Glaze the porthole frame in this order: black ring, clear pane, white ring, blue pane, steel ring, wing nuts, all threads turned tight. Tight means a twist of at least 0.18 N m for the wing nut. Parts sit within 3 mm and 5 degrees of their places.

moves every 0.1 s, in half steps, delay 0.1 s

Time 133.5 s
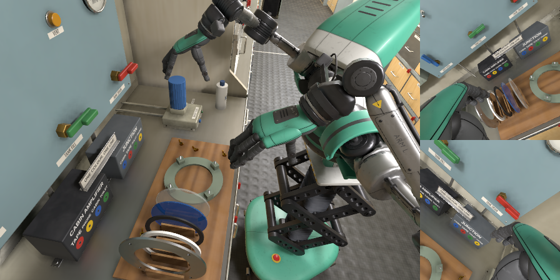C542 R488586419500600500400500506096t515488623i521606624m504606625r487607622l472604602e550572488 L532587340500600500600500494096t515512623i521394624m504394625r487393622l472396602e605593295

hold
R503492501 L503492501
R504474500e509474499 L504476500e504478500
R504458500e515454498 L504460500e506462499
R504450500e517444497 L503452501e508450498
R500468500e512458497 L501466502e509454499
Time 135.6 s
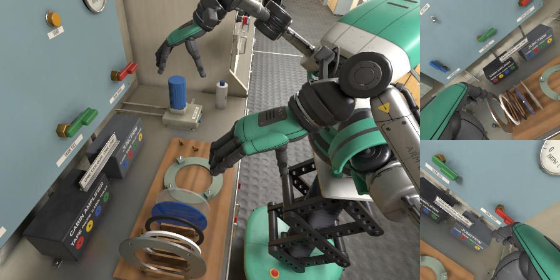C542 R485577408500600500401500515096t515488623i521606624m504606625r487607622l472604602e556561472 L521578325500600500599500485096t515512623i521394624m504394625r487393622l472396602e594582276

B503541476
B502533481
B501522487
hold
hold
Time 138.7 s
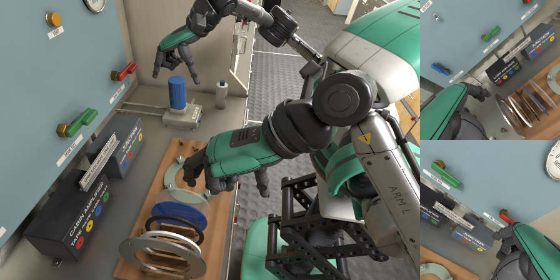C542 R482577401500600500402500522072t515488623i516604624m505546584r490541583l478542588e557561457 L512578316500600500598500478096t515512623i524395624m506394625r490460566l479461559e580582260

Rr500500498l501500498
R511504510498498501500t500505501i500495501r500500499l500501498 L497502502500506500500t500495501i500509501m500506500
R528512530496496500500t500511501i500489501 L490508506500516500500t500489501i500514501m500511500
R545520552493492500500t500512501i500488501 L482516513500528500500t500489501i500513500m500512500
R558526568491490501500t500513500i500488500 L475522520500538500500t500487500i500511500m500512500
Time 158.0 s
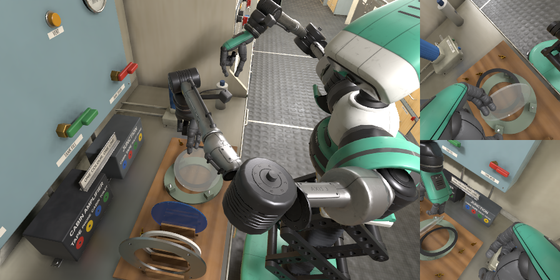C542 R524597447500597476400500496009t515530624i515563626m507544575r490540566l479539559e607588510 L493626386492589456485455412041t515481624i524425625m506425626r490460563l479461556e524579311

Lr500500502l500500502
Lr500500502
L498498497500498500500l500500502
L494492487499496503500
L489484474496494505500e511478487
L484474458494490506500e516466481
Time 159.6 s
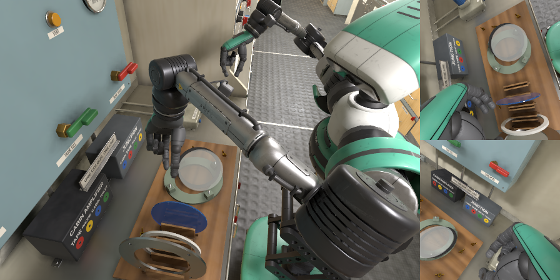C542 R524597447500597476400500496009t515530624i515563626m507544575r490540566l479539559e606589510 L485602345500584445527447419046t515484624i524423626m506423625r490459566l478461560e546559288

L526458400511468503500e568498447
L530466410514472501500e563508450
L531474423516476500500e557512456
L531482435516480500500e550516463
L527488448516484500500e541520468
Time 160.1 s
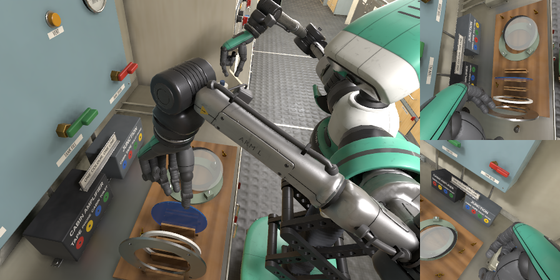C542 R524597447500597476400500496009t515530624i515563626m507544575r490540566l479539559e606589510 L492590318512590458552458425046t515484624i524423626m506423625r490459566l478461560e563559275

L525492459515488498500e533522473
L519496470512490497500e525518480
L515498479511492498500e518514484
L511500487506496499500e513510490
L508500493504498500500
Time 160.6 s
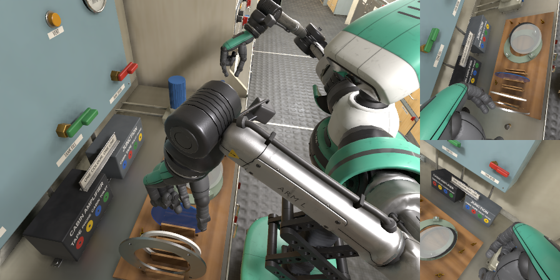C542 R524597447500597476400499496009t515530624i515563626m507544575r490540566l479539559e606589510 L497589309516594470559467427046t515484624i524423626m506423625r490459566l478461560e572564268

hold
L500498500
hold
hold
hold
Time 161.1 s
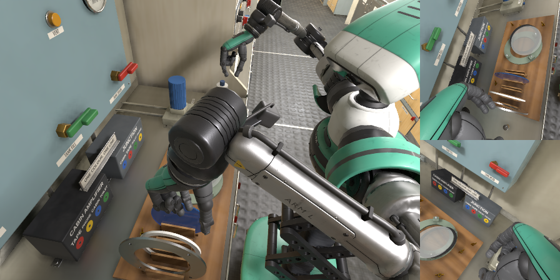C542 R524597447500597476400499496009t515530624i515563626m507544575r490540566l479539559e606589510 L498589307517595473560469427046t515484624i524423626m506423625r490459566l478461560e572566267

hold
L501500497
L499502494504500502500
L497504488509500504500e508514490
L495506484513500506500e513518487
L494506483516500507500e513530483
L495510484518500510500e509540480
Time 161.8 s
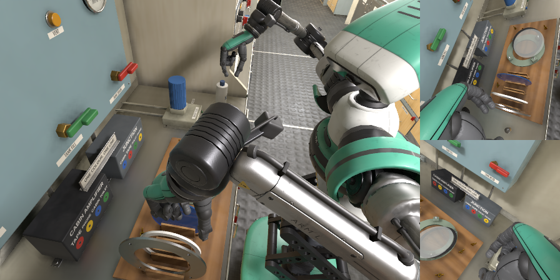C542 R524597447500597476400499496009t515530624i515563626m507544575r490540566l479539559e606589510 L498590305514597480561475425046t515484624i524423626m506423625r490459566l478461560e574568266

L490514487521502511500e509546480
L487516494523504512500e503552482
L482518501526506512500e501558483
L479518512527508514500e496562486
L475518524528512516500e483566491
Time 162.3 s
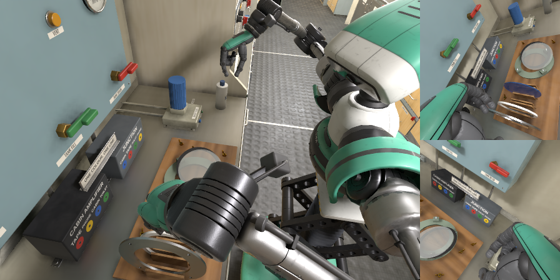C542 R524597447500597476400499496009t515530624i515563626m507544575r490540566l479539559e607589510 L494594304504600500560498420046t515484624i524423626m506423625r490459566l478461560e575580261

L473516540526516517500e472568496
L470514555525518515500e461564505
L472514570523522512500e451558511
L478516583518526506500e440550520
L484516594511530503500e428540532
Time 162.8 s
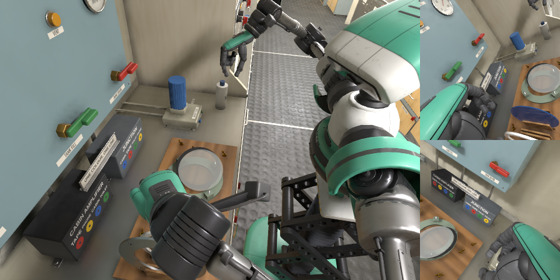C542 R524597447500597476400499496009t515530624i515563626m507544575r490540566l479539559e607588510 L487598318494597522546523414046t515484624i524423626m506423625r490459566l478461560e568597261

L490516604503534498500e422532540
L498514609497536495500e420516549
L508514610488536496500e419504556
L515508606482536497500e422490561
L521504600476534498500e430476561
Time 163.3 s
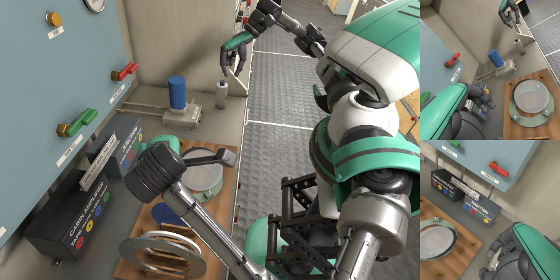C542 R524597447500597476400499496009t515530624i515563626m507544575r490540566l479539559e606588510 L487602344504598520519519404046t515484624i524423626m506423625r490459566l478461560e548603272

L523500591471532501500e438464561
L525498581470528504500e446456561
L524494570469526507500e459454555
L522492557471522506500e465454554
L520492544472516508500e476454545
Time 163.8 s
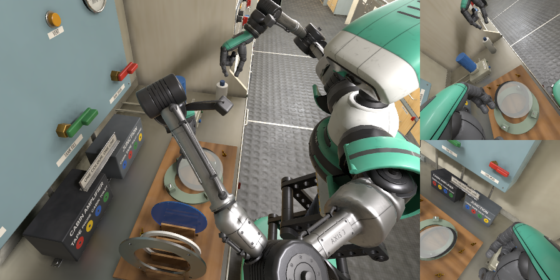C542 R524597447500597476400500496009t515530624i515563626m507544575r490540566l479539559e606589510 L492602364503600493493493400046t515484624i524423626m506423625r490459566l478461560e533594287

L516494535475512508500e482462539
L513492525479510508500e486466534
L509496518484508505500e493472523
L506494510490504503500e494482518
L503496505495502503500e498488508
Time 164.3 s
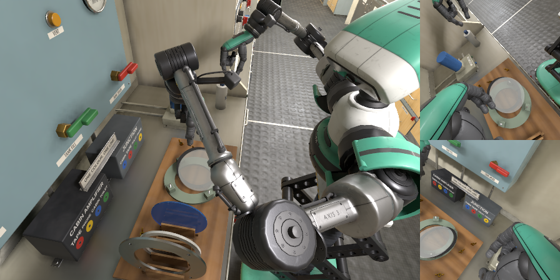C542 R524597447500597476400499496009t515530624i515563626m507544575r490540566l479539559e606589510 L495600371496597474484474405046t515484624i524423626m506423625r490459566l478461560e528585297

hold
hold
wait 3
Rt500499500i500502500
Rt500491502i500512502m499500509
Rt500477502i502525502m498507529
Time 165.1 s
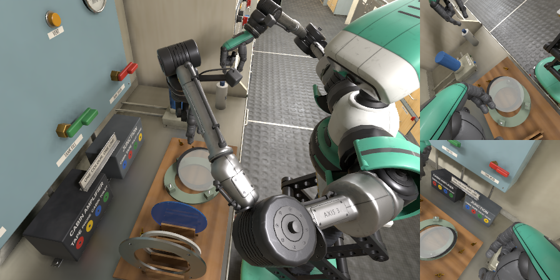C542 R524597447500597476400499496009t515529624i515564626m507544575r490540566l479539559e607589510 L495600371495596473484472405046t515484624i524423626m506423625r490459566l478461560e528583298

Rt500466500i505533500m497534546
Rt500468497i505529497m499553538
Ri507517496m501551519
Rm503531503
Rm502514499
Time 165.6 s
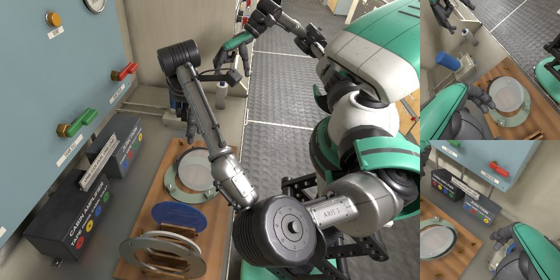C542 R524597447500597476400499496092t515491624i521602625m504592626r490540566l479539559e607589510 L495600371495596473484473405046t515484624i524423626m506423625r490459566l478461560e528583298

hold
Rm500502500
hold
R499508498498504497500t500510501i500497499m500493500 L501504502t500495500i500505500m500505500
R492522495491514489500t500516501i500491500m500488500 L501514502
R488538491485524483500t500515501i500490500m500488500 L501526502t500495500i500506500m500505500
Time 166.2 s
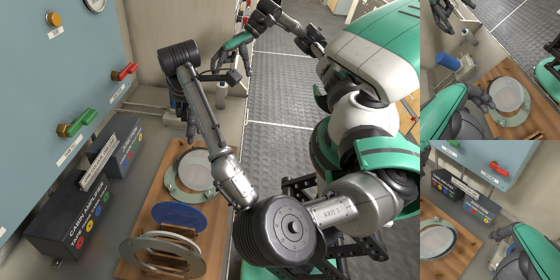C542 R524597447501597476400500497096t515490624i524602626m506605625r490540566l479539559e606589510 L495600371495596473484473405044t515483624i524424626m506424625r490459566l478461560e528583298

R482548490482532478500t500512500i500489500m500488500 L500536500t500496500i500506500m500505500
R484552489480534475500t500513500i500489500m500488500 L500544500t500496500m500505500
R484552489480536475500t500514500i500489500m500488500 L501550502t500496500
R484552489480536475500t500512500i500489500m500488500 L501554502t501496499i500503499m500502499
R484554489480534475500t500510500i500488500m500488500 L502556503t501486497i499507498m500507498r500500498l501499498
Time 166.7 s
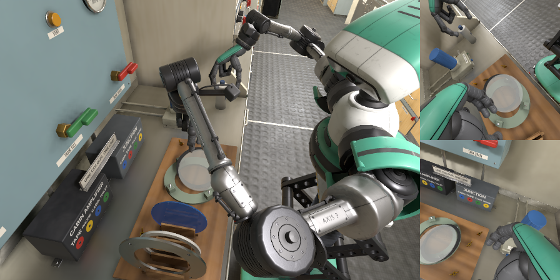C542 R520609444510591460405521522055t515514624i524583626m506584625r490540566l479539559e602590509 L496610372495596473484472405028t515476624i524433626m506432625r490459566l478461560e528588296

R484554489480534475500t500509500i500488500m500488500 L501558502t500499500i500499500m500500501r500501500l501500500
R484554489483534475500t500505500i500495500 L499560503i500497501m500498501
R485554490483536475500t501509498i500494499m500495499r500500499l500500499 L499560503r500500501e504518491
R486554488481536476500t500500499i500496500m500498500r499500500l501500500 L502558503e506516487
R486552488480536475500t500502499i500497499m500498499r499500500 L501558502
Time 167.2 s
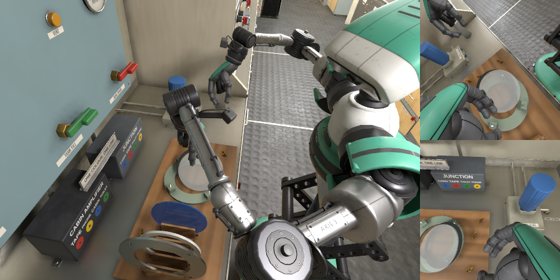C542 R516622441514580441422546543027t515527624i524569626m506568625r490540566l478539559e596594508 L496625372495596473484473405025t515473624i524433625m506433625r490460566l479461559e529594293

R485552486480534475500t501517495i499491497m500491497r500500498l500500499e484510496 L501558502
R485552486480534475500t500498501i500499500m500499500r501500500l500500501 L499558503
R483552484481534476500t500500501i500500501m500500501l500500501 L501558502
R483550484481536476500t501511496i499493498m500493498r500501499l500500499 L501560502500498500500
R482550483481536476500t500497501i500502500m500501501r500500501l501500500 L502558503
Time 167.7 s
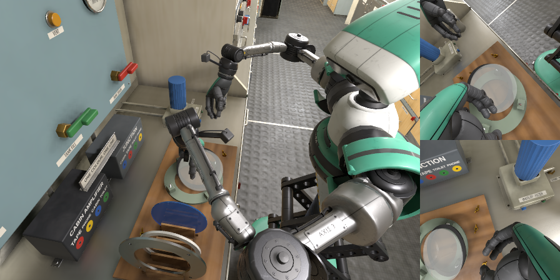C542 R512635436510565424450569553018t515531623i523563625m506565624r490540565l479539560e592597506 L496639373495596473484473405026t515473624i524433626m506432625r490460566l479461560e530599291

R482550483480536475500i501504501 L502558503
R480550479480534475500t499489503l500500501 L501556502
R480548479480534475500 L501550502
R482548478481534476500 L499544503e502510499
R483546480482532478500 L501536502
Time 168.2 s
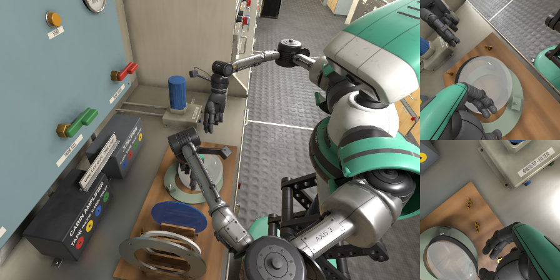C542 R507647431498550413484585549022t515529624i524565625m506565625r490540566l479539560e586602504 L496654374496596473485473405026t515473624i524433626m506432625r490460566l479461560e530605291

R485540483483530480500 L500528500
R490528487489522486500 L500518500
L500510500
R499502498499502498500
hold
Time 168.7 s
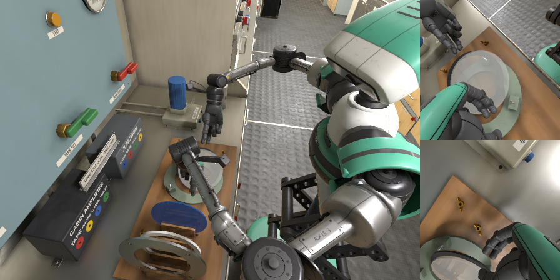C542 R503655427485541410506591540022t515528624i524565625m506566625r490540566l479539560e583607502 L496660374496596473485473405026t515473624i524433626m506432625r490460566l479461560e531606291

hold
R500500493 L500512500
R500500484 L500526500
R499502479 L502536499
R498502480502500499500 L502532499502502499500
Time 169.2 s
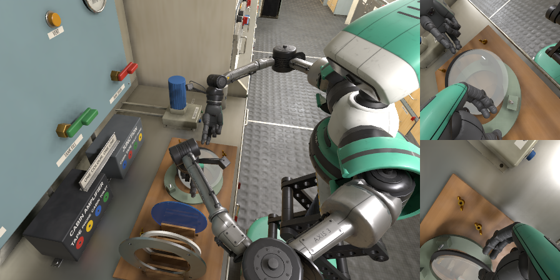C542 R503655426485541410506591540022t515528624i524565625m506566625r490540566l479539560e582607502 L496663374496596473484473405026t515473624i524433626m506432625r490460566l479461560e531607291

R499502482 L502522499
R500502484 L500508500500500500500
R501502490
hold
R500500500
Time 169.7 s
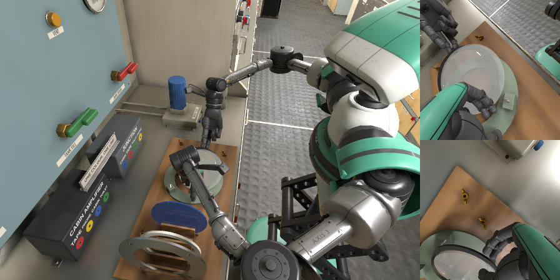C542 R502656422486541410507591541022t515528624i524565625m506566625r490540566l479539560e580607500 L496668374496596473484473405026t515473624i524433626m506433625r490460566l479461560e531609291

hold
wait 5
L499502503
L500502504
L501502509
L501502509
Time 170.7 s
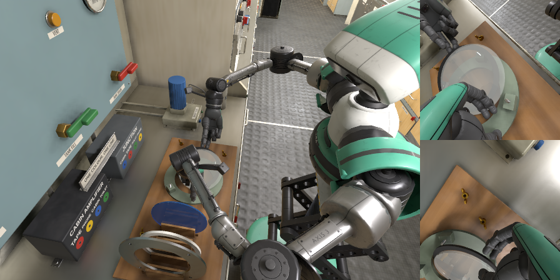C542 R502656421486541410507591541022t515528624i524565625m506566625r490540566l479539560e580607500 L496668374496596473484473405025t515473624i524433625m506433625r490460566l479461560e531609292

L502504511m501498501
L502504511
L501502513
L501502513
L501500513m500497501
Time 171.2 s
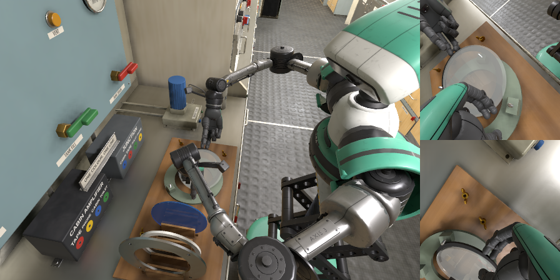C542 R502656421486541410507591541022t515528624i524565625m506566625r490540566l479539560e580607500 L496668376496596473484473405024t515473624i524434625m507434625r490460566l479461560e530610293

L501500513i500498500m500495501
L502500515i500497500
L500500500i501496500m500494501
L501502497i501495501m500493501
Lm499493501
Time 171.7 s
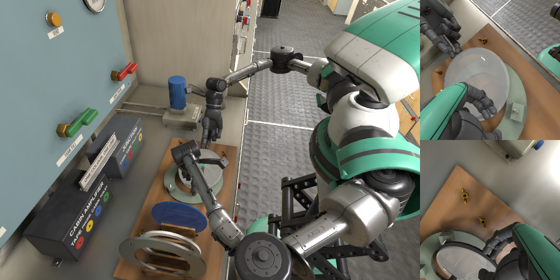C542 R502656421486541410507591541022t515528624i524565625m506566625r490540566l479539560e580607500 L496668379496596474484473405024t515473624i523434625m507435625r490460566l479461560e529610295

Lm499495501
hold
Lm500495502
Li501496501
hold
R500502500 L502500499
L500500496496500500500
L497500490491500501500i500497501
R502502499 L494504490488500500500i500498501
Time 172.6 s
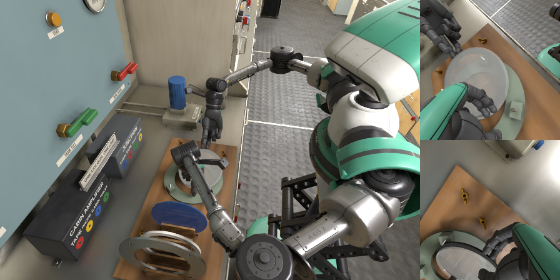C542 R502656421486541410507591541022t515528624i524565625m506565625r490540566l479539560e580607500 L496667378496596473484473405027t515473624i524432625m506431626r490460566l479461560e529610295

L494510490488500500500m500499501
L496514493491500501500
R500502500502502499500 L499518494i500501500m500499500
L500520496m501498500
R499502498
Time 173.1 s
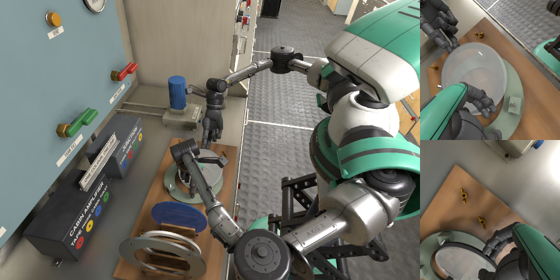C542 R503657421485542410507591541022t515528624i524565625m506565625r490540566l479539560e580607500 L495668377495594468484467407026t515474624i524432626m506433625r490460566l479461560e528609296

hold
L501516497
R498500501 Lm500492503
Lm500490503
Li500497500m500489504
Ri499500500 Lm500488504
Lm500487504
L501514497
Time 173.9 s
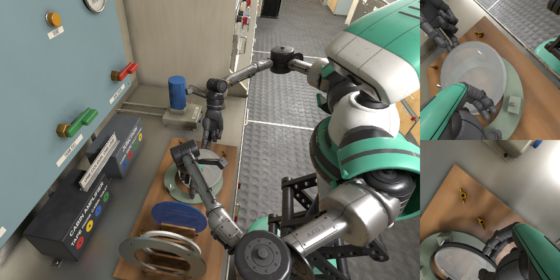C542 R503657421485542411507591542022t515528624i523565625m506566625r490540566l479539560e580607500 L495669377495595468485468407023t515473624i523433625m506437624r490460566l479461560e528610296

R496500500 Li501497500m500486503
hold
Lm500485503
Ri501500500 Li500497501m500484504
R498502501
L501510497i500498501m500484504
L500494496m500483503
L497476490
